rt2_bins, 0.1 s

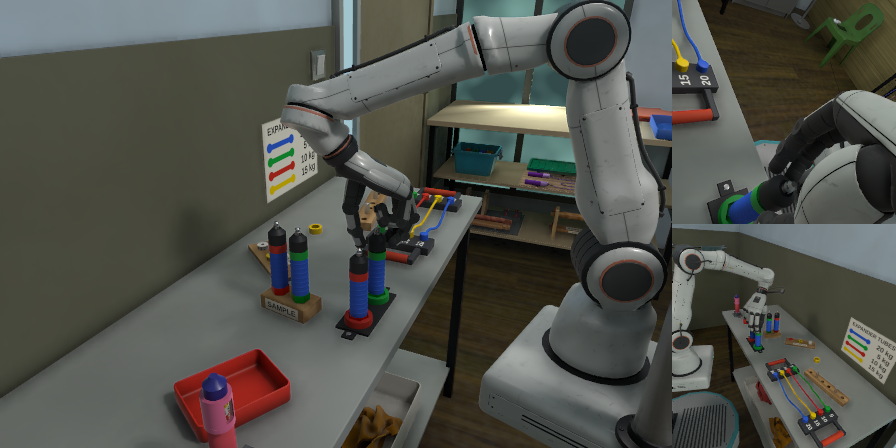R 455 119 145, 1 1 -100, -55 -84 -1, 42, tips 21 35 177, 33 98 178, 9 98 178, -14 57 94, -30 56 84. Base. Camera -74 828 567, 61 -68 -41, -75 -66 -1

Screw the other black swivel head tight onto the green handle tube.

0 128 128 128 127 128 167 178 128 128 128 128 128 128 128 128 128 128 128 128 128 128 128 128 128 128
